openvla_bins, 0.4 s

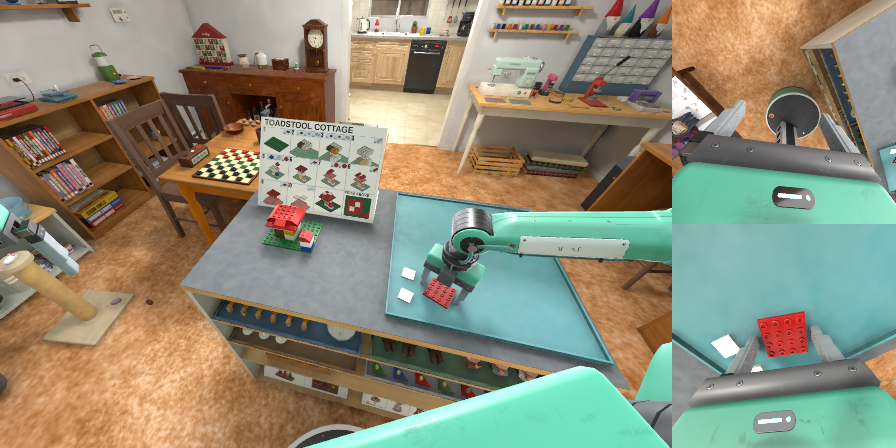R 264 167 615, 0 73 68, 77 44 -47, 78. L -449 87 339, 0 73 68, 81 -39 43, 110. Base. Camera 561, 0 -73 -68

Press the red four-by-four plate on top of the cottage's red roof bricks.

128 129 128 128 128 128 87 128 128 128 128 128 128 255 128 128 128
